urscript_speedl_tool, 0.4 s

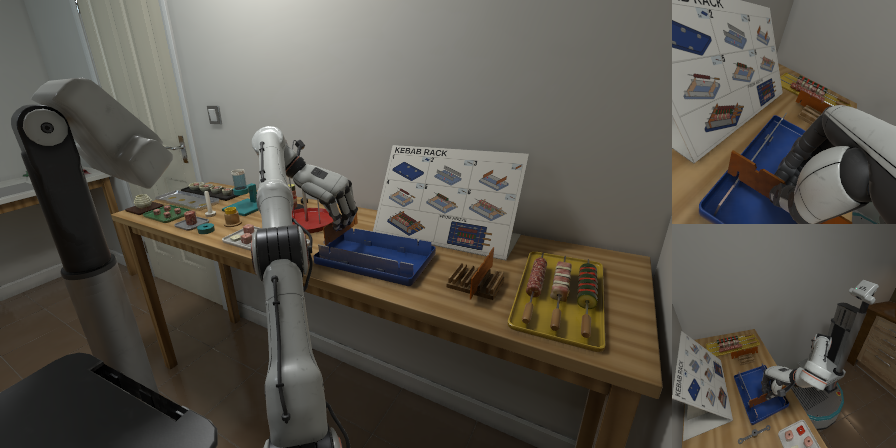R -9 418 1049, 20 96 20, 90 -10 -43, 0, tips 20 58 176, 26 76 177, 6 74 177, -17 72 170, -39 75 155. Base. Camera 529, -3 38 92, 100 7 0

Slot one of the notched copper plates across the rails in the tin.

speedl(in_tool([-0.005, -0.004, 0.018, 0.07, -0.01, 0.08]), a=5)
rq_move(255)
set_thumb([0.000, 0.000, 0.000])
set_index([0.000, -0.002, 0.000])
set_middle([0.000, 0.000, 0.000])
set_ring([0.000, 0.003, 0.001])
set_little([0.000, 0.000, 0.000])
set_base([0.000, 0.000, 0.000])
